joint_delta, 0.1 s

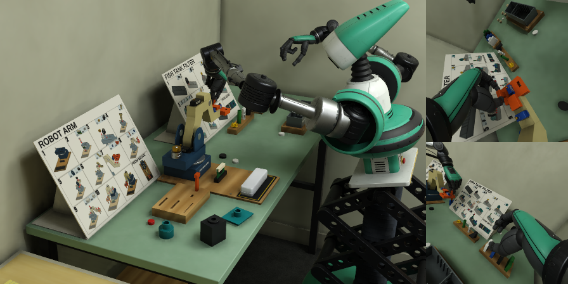R joints 118 111 -83 109 133 -59 -24, 449 -411 233, 26 45 -85, 85 31 42, 30, tips 15 24 125, 23 69 125, 6 70 125, -10 40 66, -22 39 60. L joints 127 28 -100 77 124 -63 -52, 607 17 178, 24 8 -97, 3 100 9, 6, tips 15 -32 124, 16 -62 126, 6 -45 62, -11 -43 55, -22 -42 51. Torso joints 145. Base. Camera -161 1858 910, 35 -84 -41, -92 -39 2

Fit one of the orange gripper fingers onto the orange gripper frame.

R500500500500500500500501t500500500i500500500m500499500r500500500l500500500 L494501499504495506500494t501489497i501512497m500500500r500500500l500500500 B500500500
